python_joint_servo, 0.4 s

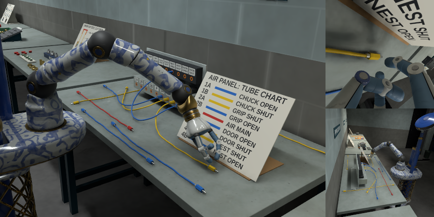R joints 62 53 26 81 -81 42 96, 454 -553 44, 4 -64 -77, 6 -77 64, 29, tips 0 29 103, 16 9 147, -17 10 146. Torso joints 523. Base. Camera -276 -1269 609, 55 76 -36, 81 -58 2
arm.servo_j([1.085, 0.923, 0.461, 1.419, -1.407, 0.738, 1.674])
arm.gripper.move(0.029)
arm.move_thumb(0.000, 0.029, 0.103)
arm.move_index(0.016, 0.009, 0.147)
arm.move_middle(-0.017, 0.010, 0.146)
torso.move(0.523)
base.move(0.000, 0.000, 0.000)

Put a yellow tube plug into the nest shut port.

arm.servo_j([1.175, 1.050, 0.619, 1.185, -1.089, 0.886, 1.261])
arm.gripper.move(0.028)
